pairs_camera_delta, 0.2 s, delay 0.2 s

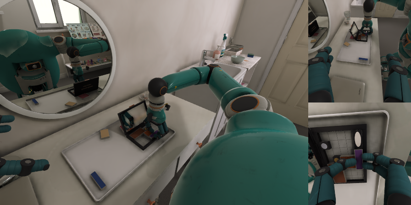R 3 144 653, -4 85 52, 74 38 -55, 11, tips 0 -16 130, 12 13 131, -12 13 131. L -249 73 264, 42 10 90, 82 39 -42, 126, tips 0 75 145, 12 -74 147, -12 -74 147. Base. Camera 1266, 4 -85 -52

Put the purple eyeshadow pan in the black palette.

R: position x=+1 y=+3 z=+2 grip=-11 thumb thumb_x=+0 thumb_y=+5 thumb_z=-3 index index_x=+0 index_y=-3 index_z=-2 middle middle_x=+0 middle_y=-4 middle_z=-2
